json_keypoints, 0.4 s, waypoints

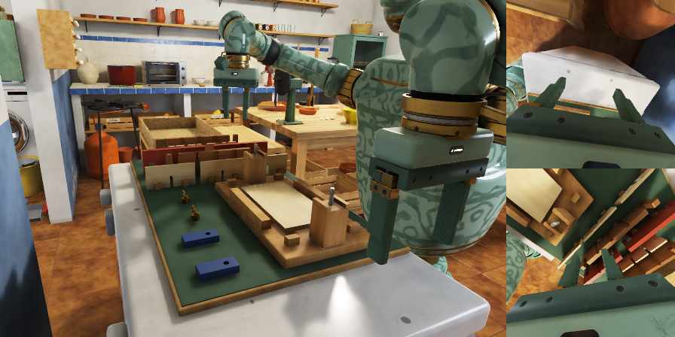R 484 -225 196, -1 0 -100, 88 -48 0, 40. L 469 394 166, -1 0 -100, 100 9 -1, 88. Base. Camera 741 632 347, -32 -89 -32, -94 33 4
{"right": {"points": [485.0, -224.3, 315.6, 458.1, -210.6, 195.7, 510.5, -239.0, 195.5]}, "left": {"points": [469.7, 394.3, 285.6, 522.6, 399.2, 165.2, 415.0, 389.4, 166.1]}, "base": [0.0, 0.0, 0.000]}

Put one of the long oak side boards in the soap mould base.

{"right": {"points": [515.5, -257.0, 275.6, 502.3, -230.1, 155.6, 528.6, -283.6, 155.5]}, "left": {"points": [469.1, 393.2, 285.4, 522.0, 398.5, 165.0, 414.5, 388.4, 165.8]}, "base": [0.1, 0.1, 0.000]}
